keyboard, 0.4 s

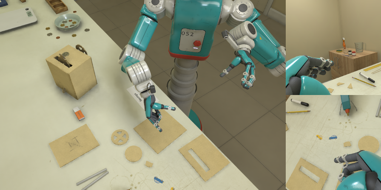R 68 596 397, 86 40 -31, -50 67 -55, 47, tips 10 -8 81, 10 69 82, 4 29 49, -6 27 44, -14 26 40. L 242 468 443, -59 53 -60, -47 38 80, 63, tips 10 8 81, 14 -69 82, 3 -70 83, -8 -70 80, -19 -69 68. Camera 738, 0 77 64, 100 0 0

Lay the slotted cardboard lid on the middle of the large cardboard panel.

R> d69 f12 s21 q1 j18 L> d1
